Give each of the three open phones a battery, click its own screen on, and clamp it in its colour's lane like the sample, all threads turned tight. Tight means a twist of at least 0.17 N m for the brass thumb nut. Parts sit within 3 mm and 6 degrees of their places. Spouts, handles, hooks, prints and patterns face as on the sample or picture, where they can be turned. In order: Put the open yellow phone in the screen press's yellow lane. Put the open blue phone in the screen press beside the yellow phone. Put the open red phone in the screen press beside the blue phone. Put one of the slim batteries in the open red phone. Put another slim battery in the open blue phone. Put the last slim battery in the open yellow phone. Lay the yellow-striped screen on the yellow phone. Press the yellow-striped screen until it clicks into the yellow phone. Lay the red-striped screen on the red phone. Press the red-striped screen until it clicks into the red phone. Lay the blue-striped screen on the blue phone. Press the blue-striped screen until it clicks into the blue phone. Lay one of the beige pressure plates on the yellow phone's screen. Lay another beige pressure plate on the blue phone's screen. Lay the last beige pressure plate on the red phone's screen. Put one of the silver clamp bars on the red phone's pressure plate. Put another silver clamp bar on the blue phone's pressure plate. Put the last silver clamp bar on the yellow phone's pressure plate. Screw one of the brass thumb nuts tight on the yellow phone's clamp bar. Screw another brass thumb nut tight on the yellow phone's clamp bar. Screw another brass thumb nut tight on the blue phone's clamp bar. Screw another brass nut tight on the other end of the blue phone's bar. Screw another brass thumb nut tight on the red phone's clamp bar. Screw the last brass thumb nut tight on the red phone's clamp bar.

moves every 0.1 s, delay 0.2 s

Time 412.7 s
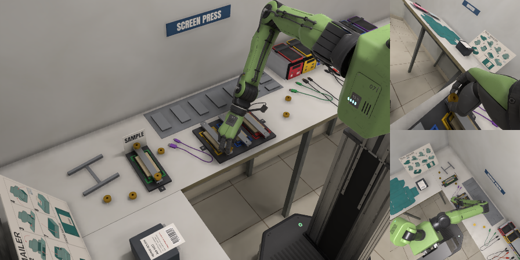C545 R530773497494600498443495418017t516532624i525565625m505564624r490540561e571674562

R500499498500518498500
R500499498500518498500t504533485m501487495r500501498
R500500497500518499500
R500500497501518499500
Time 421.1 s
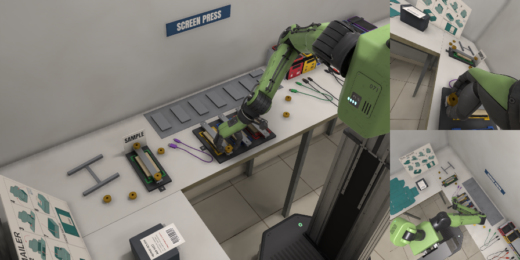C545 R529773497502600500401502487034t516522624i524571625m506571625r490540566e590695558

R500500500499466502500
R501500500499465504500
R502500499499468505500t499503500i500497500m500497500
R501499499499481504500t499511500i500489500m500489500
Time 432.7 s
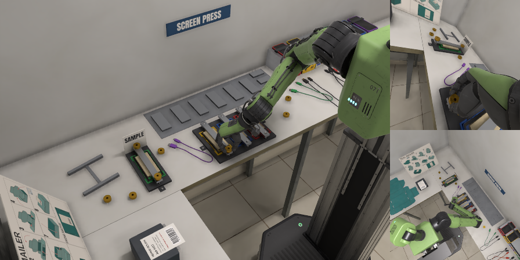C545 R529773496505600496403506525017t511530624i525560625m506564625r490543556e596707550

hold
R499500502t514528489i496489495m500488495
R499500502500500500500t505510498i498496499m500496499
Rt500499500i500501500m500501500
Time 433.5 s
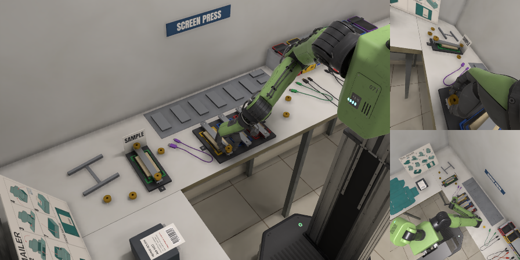C545 R529773496505600496403506525022t511527624i526562625m506565625r490543556e595707550

R501500500501467503500t503495500i498509500m500504500r500497506
R501500500500468502500i498506500r500498508
R501500500499468502500t502500501
R501500500499467501500r500500504
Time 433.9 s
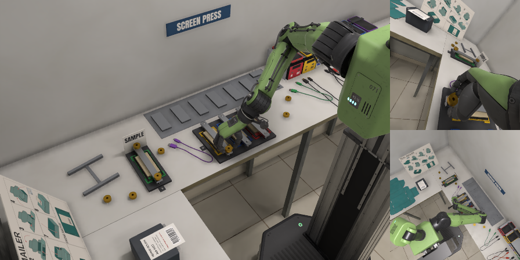C545 R529773497501600500402501482034t512522624i526569625m506572625r490541559e589693559

R501499500499467502500t501501500
R501499500499468503500r500500502
R501499500499470505500t501505500i500497501m500497501
R501500500499482504500t501512500i500489500m500489500
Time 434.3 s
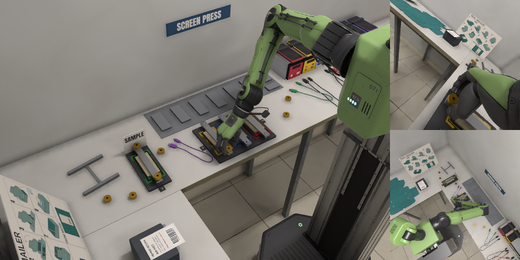C545 R529773497498600499427498432035t514522624i524572625m506572625r490540565e575678562

R500500499500494501500i500489500m500489500
Rt500504499i499497499m500497499
Rt501513496i498495498m500495497r500500498
Rt503527489i497489496m500489494r500500497
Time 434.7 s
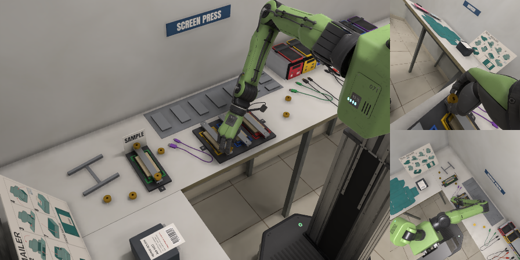C545 R529773497494600498444495417021t515529625i525565626m506565626r490540566e570673562

Rt504533485i498484494m499485493
R500499500i498484494r500500497
Rt503532486i497482494m499483493r500500497
Ri496481494
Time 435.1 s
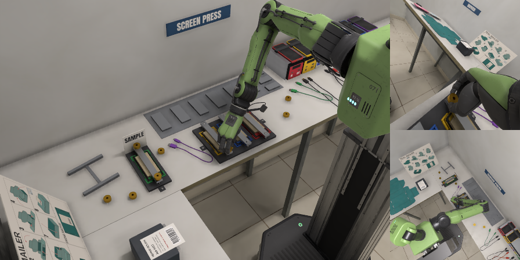C545 R529773497494600498444495417018t516532623i524565625m506564625r490540563e570673562

R500499498500502500500r500500497
R500500498500512498500i497481493
R500500498500522495500
R500499498500526496500t504533485r500501497
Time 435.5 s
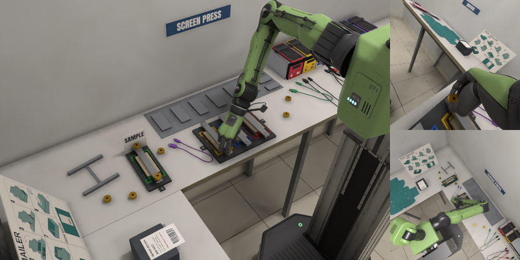C545 R529773497494600498443495418017t516532624i524565625m505563625r490540560e570673562

R500500498500526498500
R500500499500517499500t509533485i496484494
Rt512533485i496485495r500501499
hold
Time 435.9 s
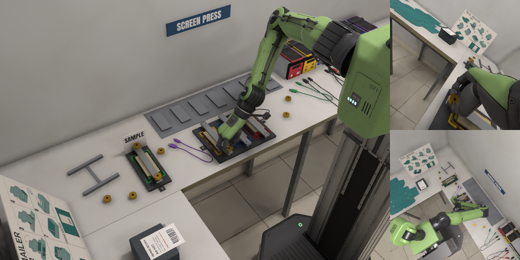C545 R530773496499600499416498446016t508532623i525562625m505564625r490541557e578680562

Rt515533485r500502499
R500499500501502500500
R499500499501510500500
R500500498500518499500t514533485i497483493
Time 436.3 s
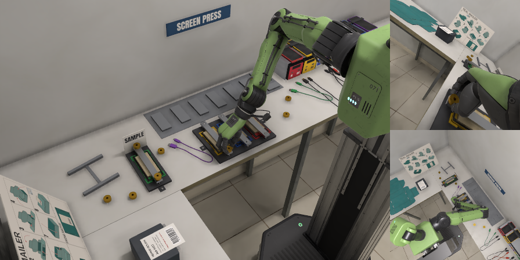C545 R530773497499600499415499448017t509532623i524564625m505564625r490543556e580681562

R501499497500522499500
R500500498501523498500t516533484
R500499498500524498500
R500499498500523498500t520533484
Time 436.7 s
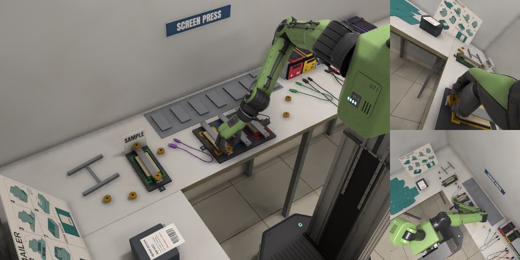C545 R529774497500600500405500467016t507532623i523562625m506563625r490544556e586689560

R500499497499517498500
R500499496499511499500t521532485i497482493m500489495
R500498494499509499500i498480492m500492496
R500498493499508499500
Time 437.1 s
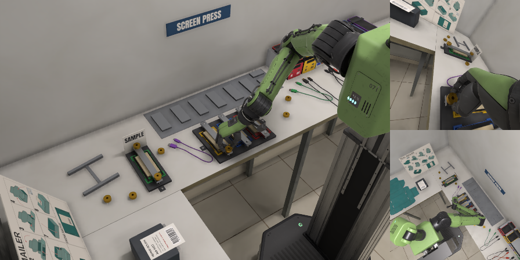C545 R529774498503600499400503500011t508535622i523564625m505557623r490544556e593699556

R500498493499508499500
R499498493499509499500t520530485i496480492m500494497
R499498493498514499500
R498497492497518499500t515523490i496484494m500498499
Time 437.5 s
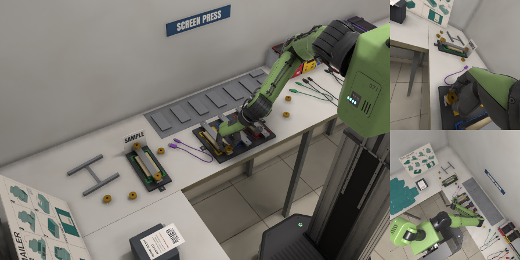C545 R529774498505600499401505511009t508536622i525564625m505557622r490544556e594702553

R498497492498512499500t506507498i498494498m500501500
R498498493t501498501i500501500m500502501
Rt502497501i500502500m500503501
R499498495t503496501i501504500m500504501
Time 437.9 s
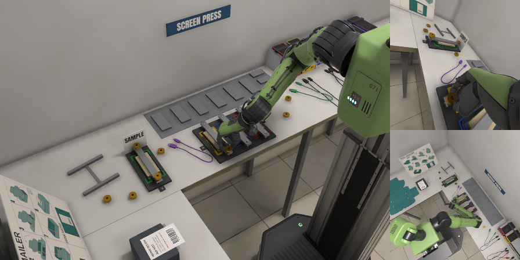C545 R530774498506600496405507531008t505537621i525564625m505555621r490544556e596707549

R499498496t504495500i500505500m500506501
Rt508488501i500508500m501513502r500498504
R499499496500500500500t510488501i499504500m501515503r500497506
Rt510489502i499501501m502515503r500498507
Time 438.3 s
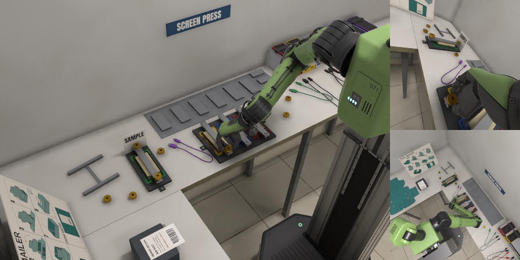C545 R529774498506600496405507531017t506532622i526568625m505558622r490544556e596707549

Rt504497502m501505502r500499506
R501500501t500501501i499499500m500499501r500499505
R500500501
R500500500500493501500t499502500
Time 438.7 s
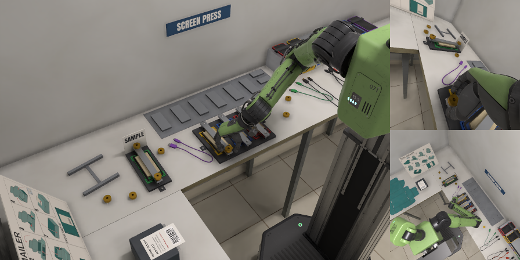C545 R529773496506600496405507531039t516519624i525572626m506574625r490541563e596708549

R500501499501479503500m500499500
R501501500502469504500
R501500500502466504500
R501500500501466503500m500501500
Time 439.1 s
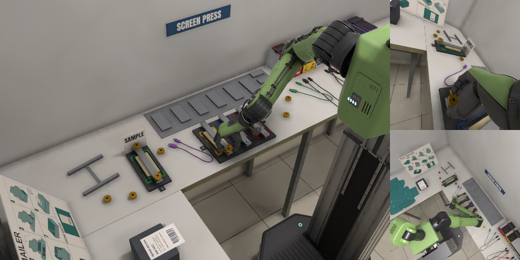C545 R529773497504600498401504511034t515522625i524571625m506571625r490540566e595704552

R501500500500466502500
R501499499499466502500
R500500499498467501500
R500500499499467503500
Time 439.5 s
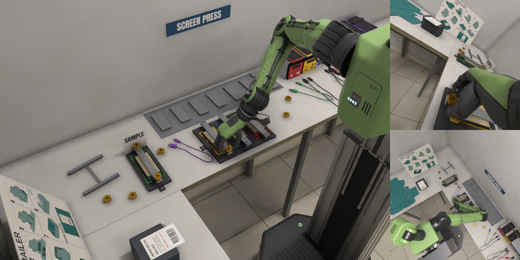C545 R529773497500600501406500465034t515522625i524571625m506571625r490540566e585687561

R501500499500467505500
R502499500500474505500t500509500i500493500m500492500
Rt500512500i500489500m500488500
Ri500489500
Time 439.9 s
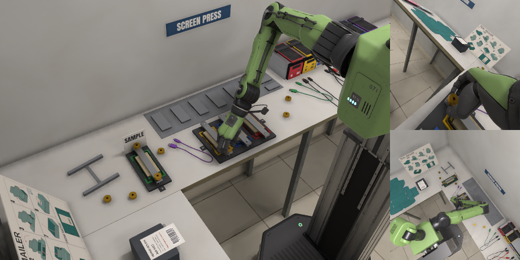C545 R529773497495600499435496424035t515522625i524571625m506572625r490540566e573675562

R500500500500500500500t501507498i499498499m500497498r500501499
Rt502520492i498493497m500492495r500500498
Rt504533485i497487494m499486492r500500497
Rt504533485i498484494m499484492r500500497
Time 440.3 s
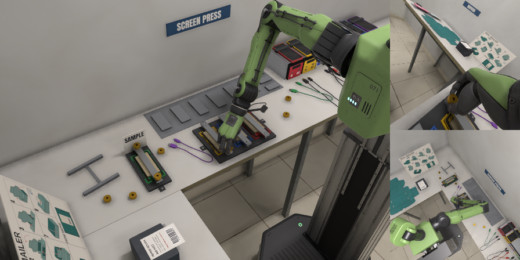C545 R529773497493600498444494417021t515529625i524565626m506565626r490540565e571674562

Rt503533485i497482494m499482492r500500497
Rr500500497
Rr500500497
R499500498500506498500m501485493r500500497
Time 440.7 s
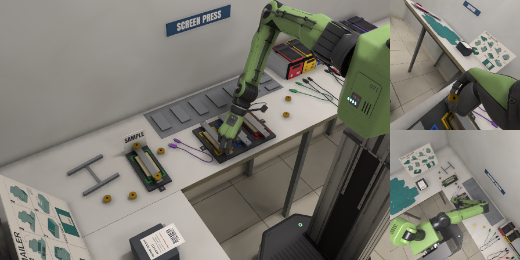C545 R530773497493600498444494417017t516532624i524565625m505564624r490540562e571674562

R499500498499517496500
R500500498499525495500r500501498
R500500498500528496500
R499500498501528498500
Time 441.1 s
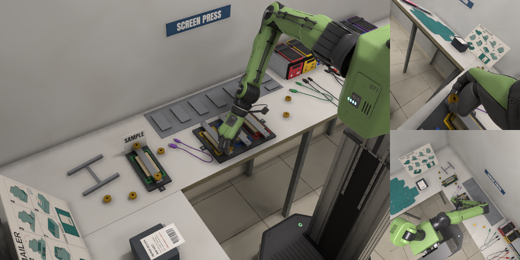C545 R530773497497600498431496428017t512531624i524564625m505564624r490540559e572675562

R499500499502528499500t511533485m500483493r500501498
R499500500501522499500t514533485
R500499499500511499500
R500499499t516533485r500501499
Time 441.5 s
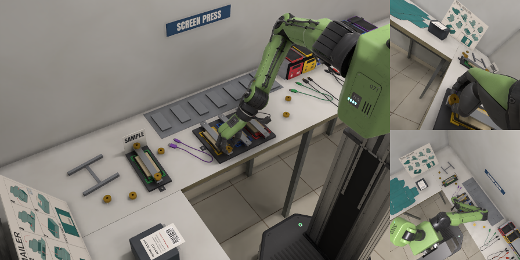C545 R530774496499600500410499457016t507532623i524562625m506564624r490541557e584686561

hold
Rt518534485
R500499499500503500500
R500499499500509499500t519534484
R500499498500514499500
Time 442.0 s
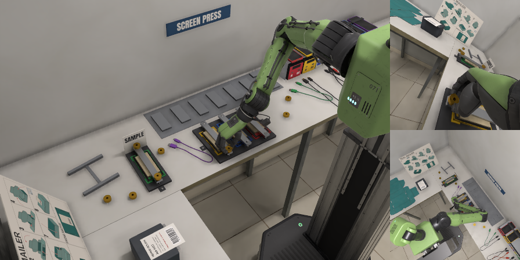C545 R530774496500600500406500466016t506532623i524562625m507564625r490543555e586688560

R500499498500517499500t520534484i497484494
R500499498500515499500
R501499497500511499500t522534483
R501499497500508499500
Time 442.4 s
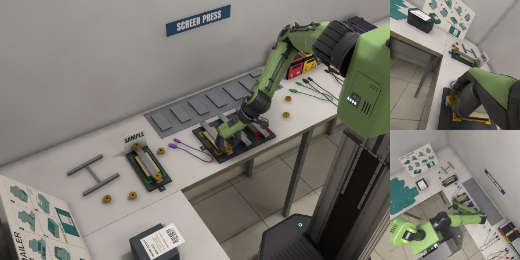C545 R529774497501600500401501484016t507532623i524562625m507563624r490543555e590694558

R501499496500507499500t523534483i497482492m499488494
R501498493499506500500t521532484i498480492m499492496
R500498492499506500500
R500498492498509499500i497479491m500494497
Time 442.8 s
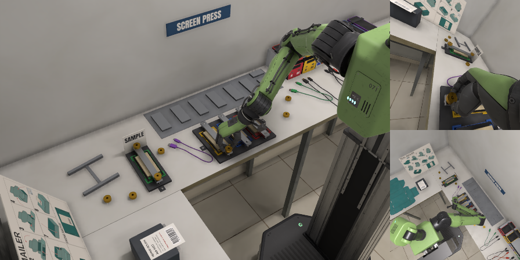C545 R529774498503600500400503497012t510535622i523565625m506557623r490543555e593698556

R499497492498514499500t509530486i497483494m500492496
R498497491498516499500
R498498491498515499500
R498497492498511499500t513524489i496483494
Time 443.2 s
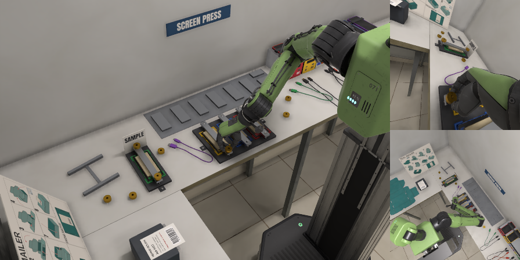C545 R530774498504600499400504509009t510536622i525565625m505554621r490543555e594702553

R498497493t513526489i496481494m500492497
hold
Rt514524490i496483494
Rt514520493i495484495m500494498
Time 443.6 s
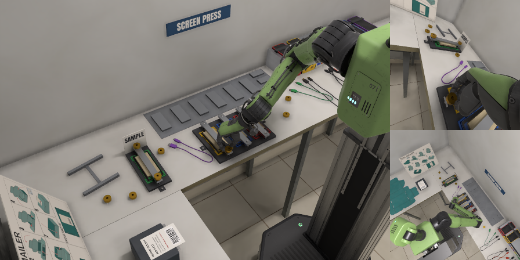C545 R529774498506600496404507528003t504541620i525563625m505554621r490543555e596707550

R500500498500500500500t513517495i496486496m500495499
Ri496485495
R500500497t513519493i497484495m500494498
Rm500493498
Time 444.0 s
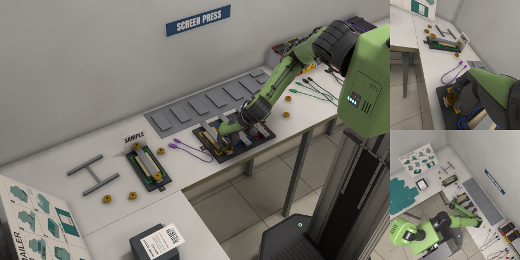C545 R529774498506600496404507529002t504541621i525563626m505554622r490543555e595706550

R500500499500500500500
R500500499
hold
hold
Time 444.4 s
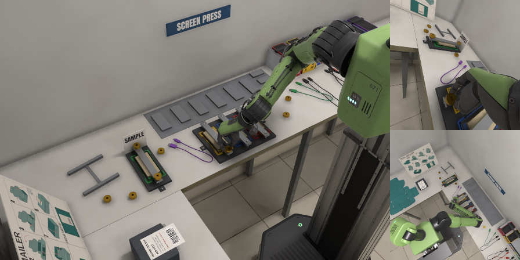C545 R529774498506600496405507529001t505541621i526563626m505553623r490543555e595706550

R500500500500500500500
Rt512519492
Ri495483495
Rm500495497
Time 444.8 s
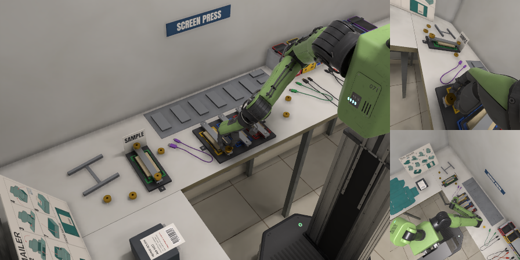C545 R529774499506600497405507529001t505541622i526562626m505552623r490543555e595706550

R500500499
R500500496t511512496i497488496m500500499r500500502
R500499492499499500500t510495501i499499498m501511502r500498506
Rt509483502i500507499m501519503r500498507
R500499495t509481503i500508499m501520503
